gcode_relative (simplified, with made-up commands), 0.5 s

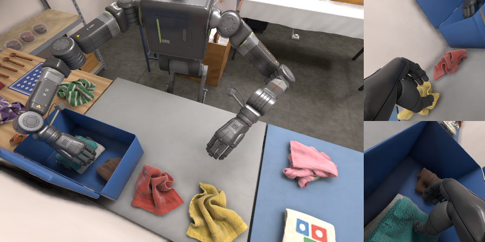R 618 -243 852, 0 -2 -100, 12 99 -2, 52, tips 15 13 125, 21 80 125, 4 80 125, -12 80 122, -27 83 109. L 512 265 943, 30 -22 -93, -76 53 -37, 30, tips 15 -24 124, 21 -70 125, 4 -69 125, -12 -70 122, -27 -71 110. Base. Camera 785 213 1514, -53 -14 -84, -24 97 0

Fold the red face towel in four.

T1 G91 G1 X-0.5 Y-0.9 Z27.7 A1.5 B-0.1 C0.1 S52.2
T2 G91 G1 X0.0 Y0.0 Z0.0 A0.0 B0.0 C0.0 S30.7
